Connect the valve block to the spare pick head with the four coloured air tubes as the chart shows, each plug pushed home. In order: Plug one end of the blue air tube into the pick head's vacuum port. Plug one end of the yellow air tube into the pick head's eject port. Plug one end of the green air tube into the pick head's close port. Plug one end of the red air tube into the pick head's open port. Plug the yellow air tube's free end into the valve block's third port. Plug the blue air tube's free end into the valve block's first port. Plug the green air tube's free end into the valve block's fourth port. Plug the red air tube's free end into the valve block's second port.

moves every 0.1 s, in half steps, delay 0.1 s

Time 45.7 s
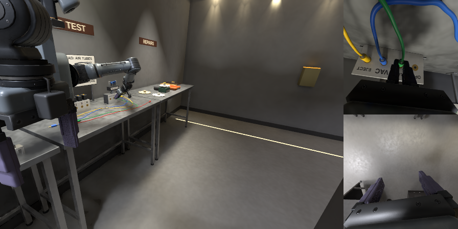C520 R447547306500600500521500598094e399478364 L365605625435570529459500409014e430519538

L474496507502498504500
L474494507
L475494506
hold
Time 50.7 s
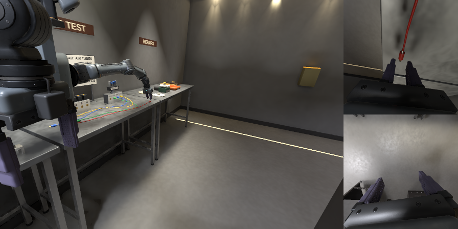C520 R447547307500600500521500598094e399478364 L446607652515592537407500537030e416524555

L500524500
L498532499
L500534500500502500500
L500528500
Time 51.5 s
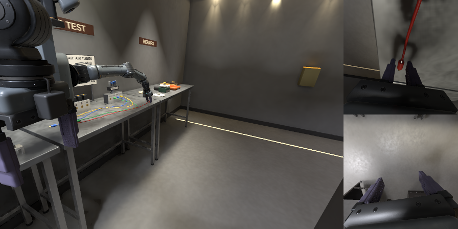C520 R447547307500600500520500598094e399478364 L446616651515592537407500537030e415529556

L500500500
hold
hold
hold
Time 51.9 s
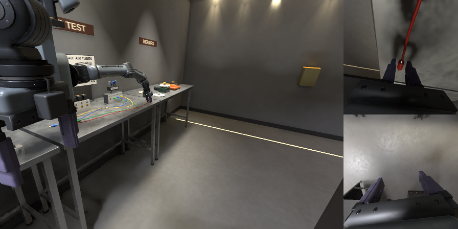C520 R447547307500600500520500598094e399478364 L446616651515592537407500537016e415529556

hold
hold
hold
L494490501
L488478504500496500500
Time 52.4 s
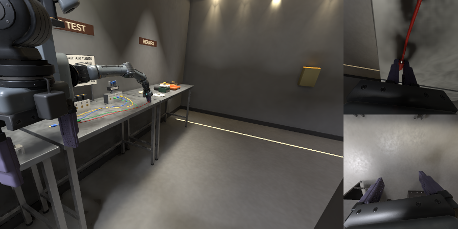C520 R447547306500600500521500598094e399478364 L446615652515592537407500537014e415529556

L478460505500486500500
L468442506500476500500
L456432503500468500500e509444482
L443428497500464500500e509434475
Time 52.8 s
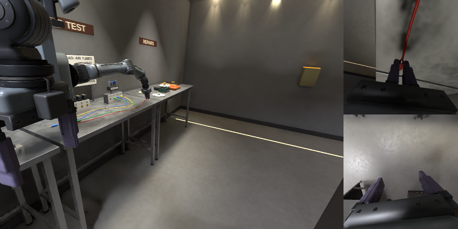C520 R447547307500600500520500598094e399478364 L440605653510591539403500525014e416523555

L435430487500464500500
L431438478499462502500
L428448469499462502500
L423458461499462502500
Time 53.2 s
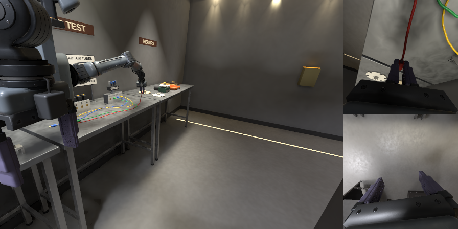C520 R447547307500600500520500598094e399478364 L424589648498591540400501493014e419507546

L420468455499462502500
L420478450499462502500
L422490447499462502500e512472465
L422500444499464502500
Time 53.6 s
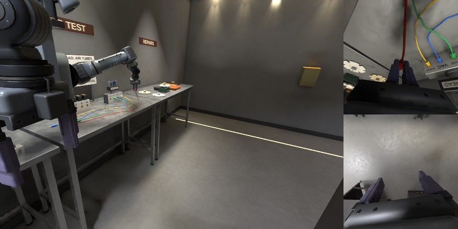C520 R447547307500600500521500598094e399478364 L406584638486591538407501464014e423500538

L423510442499462502500
L424518441499462502500
L428526441500462500500
L430534442500462500500
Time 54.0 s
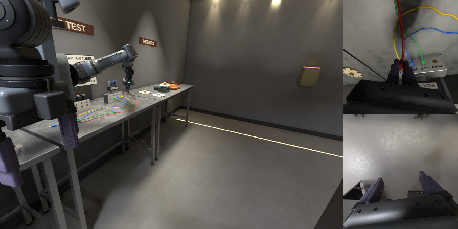C520 R447547307500600500521500598094e399478364 L391587626477591533419500442014e425498534

L432542446499464502500
L435548450499464502500e498508511
L441552458500462500500
L448550470500464500500
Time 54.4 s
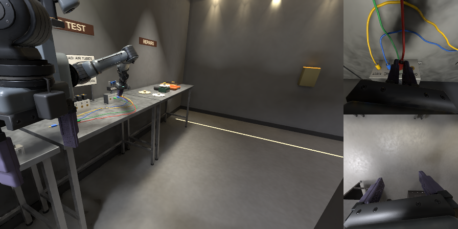C520 R447547307500600500521500598094e399478364 L374598614467591524442500419014e426500535

L455542481498468499500
L462532493498472499500
L474518500500484500500
L483508504
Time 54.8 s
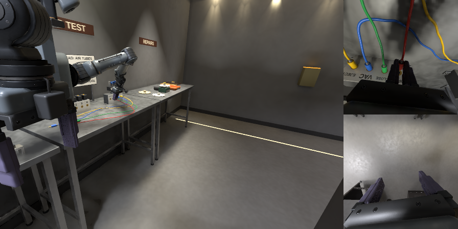C520 R447547307500600500520500598094e399478364 L366605611464592516459500409014e422503541

hold
L497500501500500500500
hold
hold
L493500503
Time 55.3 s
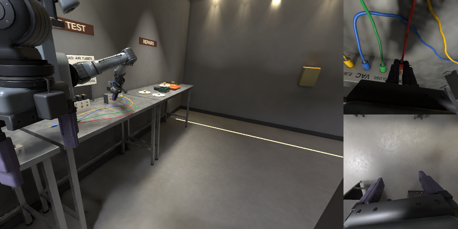C520 R447547307500600500521500598094e399478364 L365606612464592516459500409014e422504542

L490500505
L490500505
L490500505
L491500504
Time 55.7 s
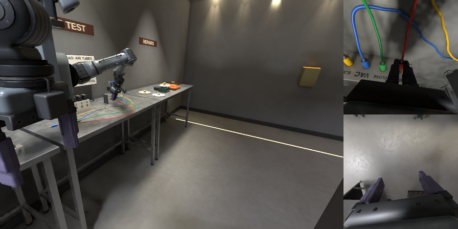C520 R447547307500600500520500598094e399478364 L363606613464592516459500409014e421504543

L491500504
L491498504501500503500
L491498504501498503500
L492498502
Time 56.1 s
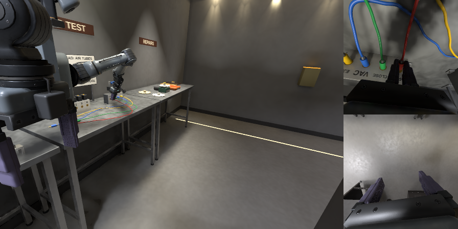C520 R447547306500600500521500598094e399478364 L361606614463591516459500409014e420505544

L494498501
hold
hold
L488498504
L480498506
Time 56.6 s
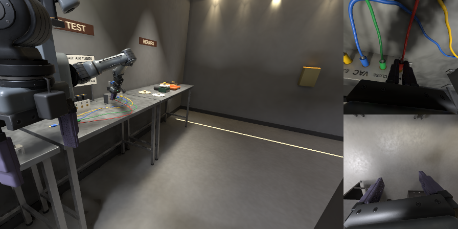C520 R447547306500600500521500598094e399478364 L361605614463592516459500409014e420505544

L476496508502498504500
L476496508
L474496507
L477496507
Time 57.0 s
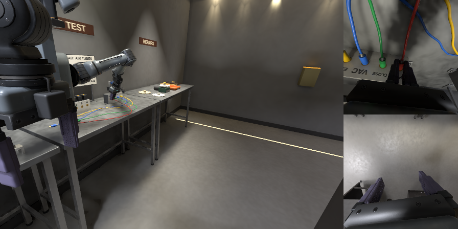C520 R447546306500600500521500598094e399478364 L359605615464592516460500409014e419505546

L480496506
L482496505
L489498503
L498500499501500503500
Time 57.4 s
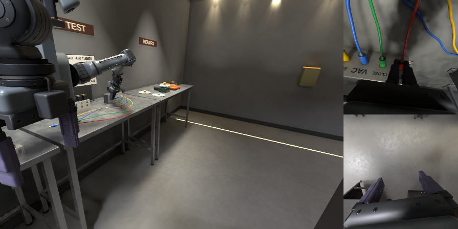C520 R447546306500600500521500598094e399478364 L359605615463592516460500409014e419506546

L501500498
L504500498500500500500e497492498
hold
hold
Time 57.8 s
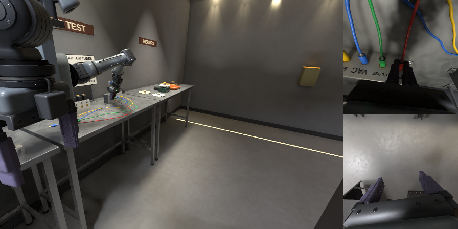C520 R447547307500600500520500598094e399478364 L359606615463591517459500409014e419505546

hold
L504500498498500499516
hold
hold
hold
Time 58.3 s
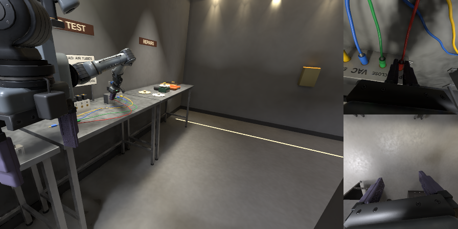C520 R447547307500600500520500598094e399478364 L359606614463592516459500409024e419505546

hold
hold
hold
L504488498
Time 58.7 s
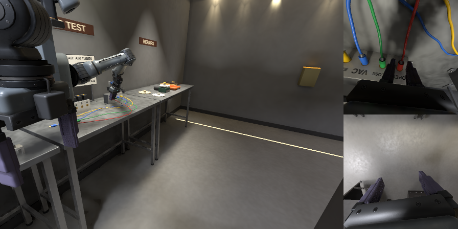C520 R447547307500600500521500598094e399478364 L359605614464592516459500409030e419504545

L510474495
L521452489500494500500
L528430482502484501500
L539422468500476500500
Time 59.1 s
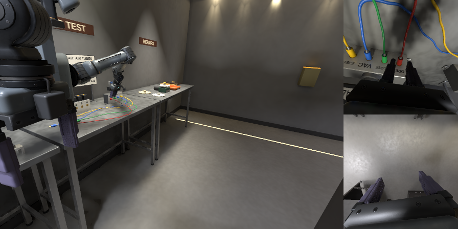C520 R447547307500600500521500598094e399478364 L363595612463592515465500406030e421499539

L546424456499470502500
L545440455499466502500
L537460457500468500500
L526478467500474500500e493470477
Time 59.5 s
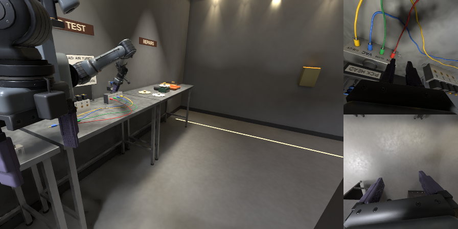C520 R447547307500600500521500598094e399478364 L372583603460591506485500401030e423491530

L516490479499482502500
L508498491497490501500
hold
L500500500500500500500
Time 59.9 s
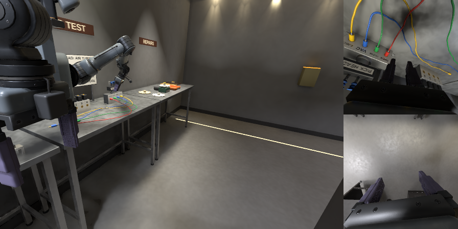C520 R447547307500600500521500598094e399478364 L375580599459591501497500400030e422487527

hold
hold
B503498503
B508493509
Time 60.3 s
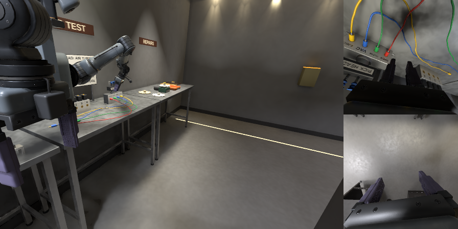C520 R447547307500600500520500598094e400478364 L374580599459591501497500400030e422487526

L501502498 B513488516
B518484522
B524480527
B529477532
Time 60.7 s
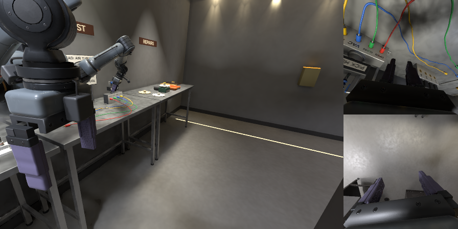C520 R462547306500600500514500599094e410478360 L370580593459591499503500400030e422487524

B534473538
B538469543
B541466547
B545464551
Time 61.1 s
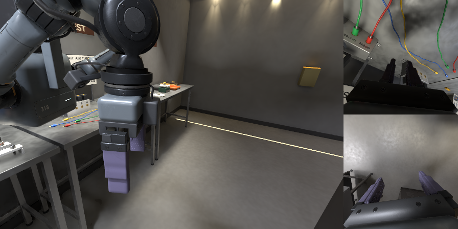C520 R491547307500600500501500600094e433478354 L363580579460591493516500401030e424487518

B548462555
B551461557
B553459559
B555458561
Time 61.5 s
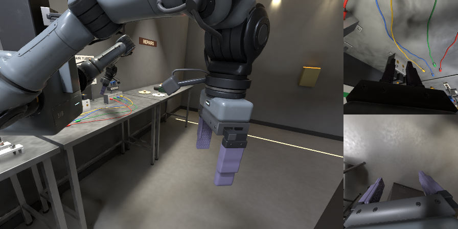C520 R525547313500600500486500599094e457478351 L357581563461591487531500405030e426487512

B555457562
B555457562
B555457562
B554458561
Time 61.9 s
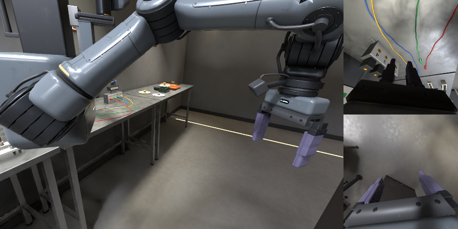C520 R571547331500600500464500593094e500478354 L353581538465591479551500414030e431487503

B552459559
B550460556
B548462554
B545465550
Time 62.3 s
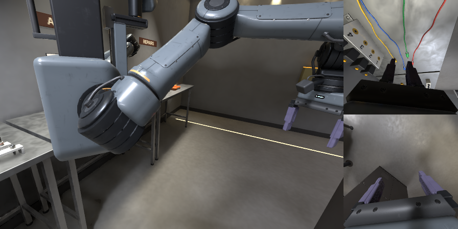C520 R605547353500600500448500586094e531478362 L353581518469591473565500424030e437487497

B541467546
B537470542
B532474538
B528477532
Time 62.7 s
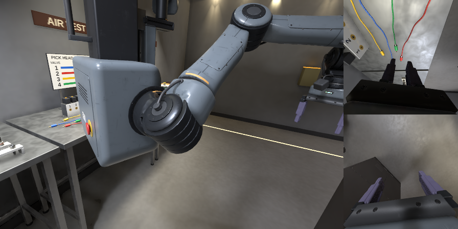C520 R626547371500600500438500579094e549478370 L356581504473591470574500433030e441487494

B523481526
B517485520
B512490514
B507494508
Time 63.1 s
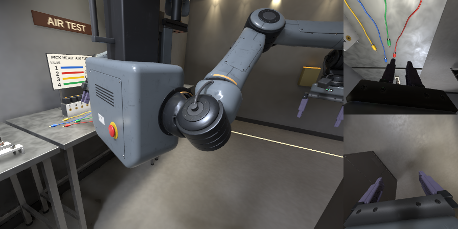C520 R638546383500600500433500574094e562478378 L358581496475591468579500438030e444487492

hold
hold
hold
hold
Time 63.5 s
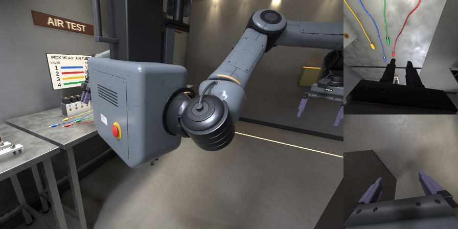C520 R638547385500600500432500573094e564478379 L358580495475591468579500439030e445487492

hold
L490504501500498500503
L476508504
L457514508501496498500
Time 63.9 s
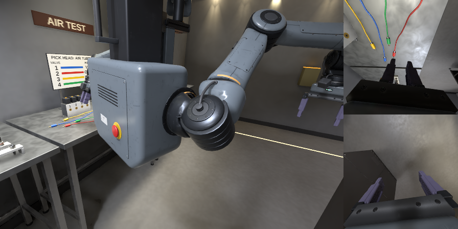C520 R639547385500600500432500573094e564478379 L356581496476591467580500440030e442488493

L439522511503494499500
L423530513503494499500
L417534516503494499500
L415540515503494499500
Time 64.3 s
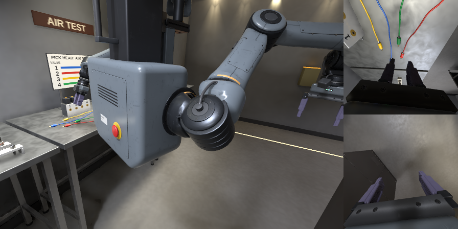C520 R639547385500600500432500573094e564478379 L342587498478592467582500443033e430491494

L418546514503494499500
L425552514503496499500
L433556512503496499500
L451556510503494499500
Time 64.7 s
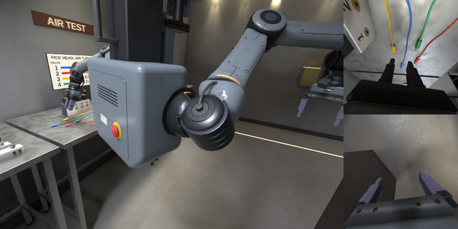C520 R639547385500600500432500573094e564478379 L323599502481593468585499447033e404503494

L470550507503494499500
L485536505
L494522501502498501500
L499510502
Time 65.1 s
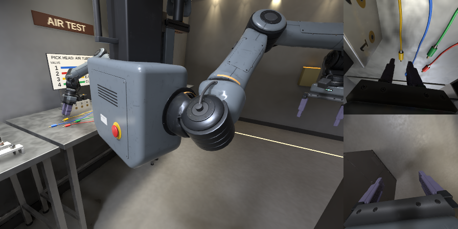C520 R639547385500600500432500573094e564478379 L319607503482593468587499450033e398509492

hold
hold
hold
L498512499
L498524499
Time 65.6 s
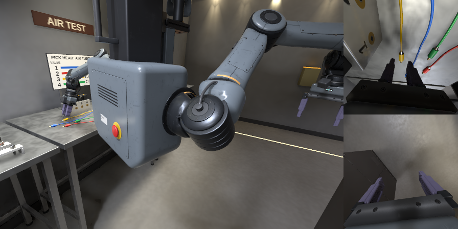C520 R639547385500600500432500573094e564478379 L319608503482593468587500450033e398510493

L499532497500502500500
L499534497
L500526500
L499516502
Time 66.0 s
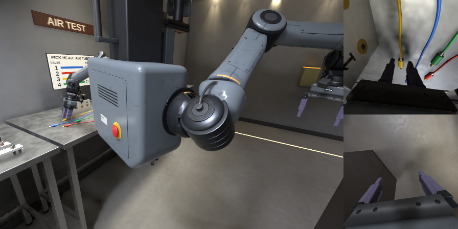C520 R639547385500600500432500573094e564478379 L319615503482593468586500450033e396514493

hold
L500502500
L500500500502502501467
hold
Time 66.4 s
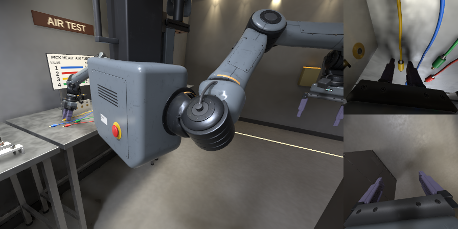C520 R639547385500600500432500573094e564478379 L319616503481593469586500449033e396515493

L500498500500500500500
L500500500
hold
hold
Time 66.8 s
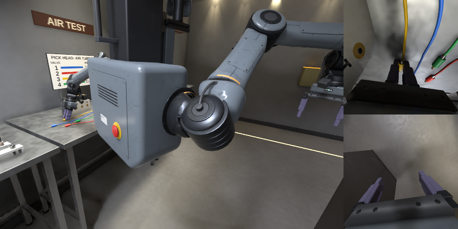C520 R639547385500600500432500573094e564478379 L319616503481593469586500449015e396515493

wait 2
L500494500
L500486500500504500500
L502472501500514500500
L503460502500522500500e526468504
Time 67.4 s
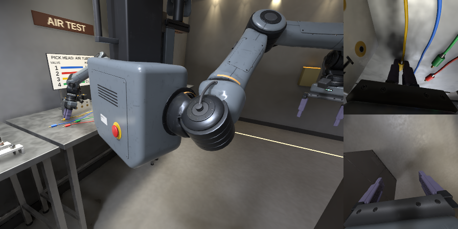C520 R639547385500600500432500573094e564478379 L319615503481593469585500448015e397514493

L506450509500530500500e533466507
L509446513498534499500
L513446517498534499500
L517450522500534500500
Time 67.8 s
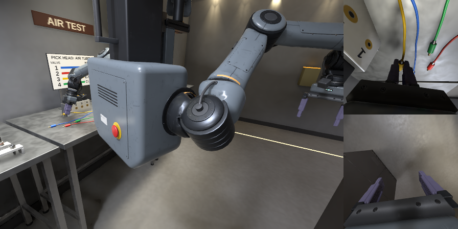C520 R639547385500600500432500573094e564478379 L320604504475593474572500431015e405507495

L522456528500536500500
L526460533498536499500
L529468537500534500500
L530478542500534500500
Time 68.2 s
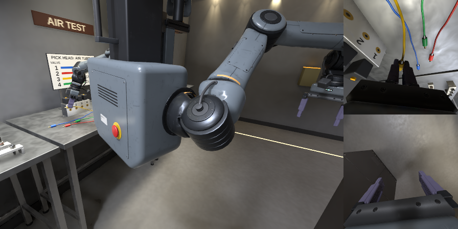C520 R639547385500600500432500573094e564478379 L325593512468593483548500412015e418502498

L532488546500536500500
L531496548500534500500
L530506547501534498500
L529514549501536498500
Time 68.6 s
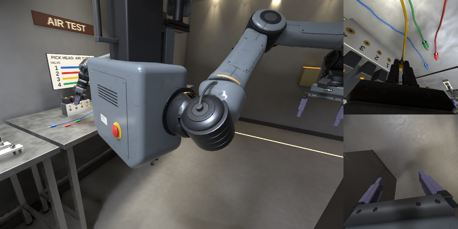C520 R639547385500600500432500573094e564478379 L332591521465593490526500403015e424502499

L524522548500536500500
L520528548500536500500e510514506
L513532543500536500500
L505536541500534500500
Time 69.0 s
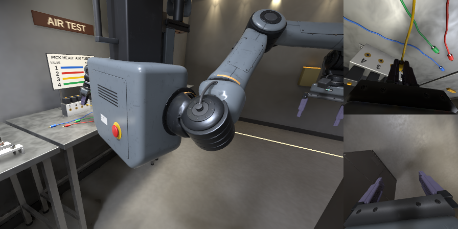C520 R639547385500600500432500573094e564478379 L338596533464593502494500400015e428507501

L498536537500534500500
L491534532502534501500
L485526524502532501500
L482516517500526500500
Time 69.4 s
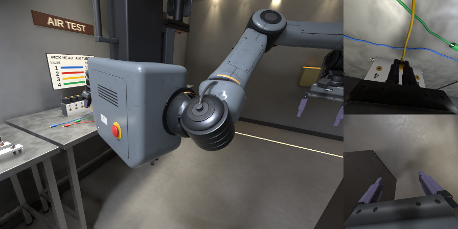C520 R639547385500600500432500573094e564478379 L337604540465593510472499404015e426512503

L485506509501516498500
L490502505
hold
hold
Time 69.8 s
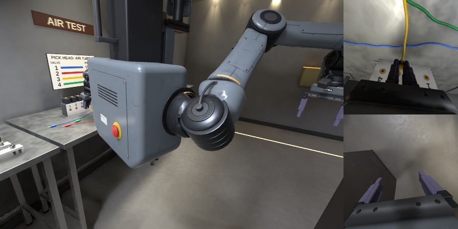C520 R639547385500600500432500573094e564478379 L334606542467593515459500409015e421515502

hold
L495498504
L489498507499500502500
L488500504
